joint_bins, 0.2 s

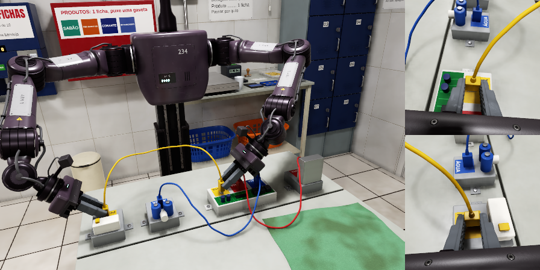R joints 94 59 -123 70 -40 58 -153, 538 -307 65, 3 76 -65, 100 0 4, 21. L joints 91 42 -116 90 -23 30 -120, 533 44 68, 2 -75 -66, -100 -2 -1, 21. Torso joints 771. Base. Camera 1199 -199 520, -89 24 -39, 28 96 -5

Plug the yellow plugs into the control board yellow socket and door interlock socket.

122 124 129 121 132 130 128 0 124 125 127 122 130 129 126 0 128 128 128 128
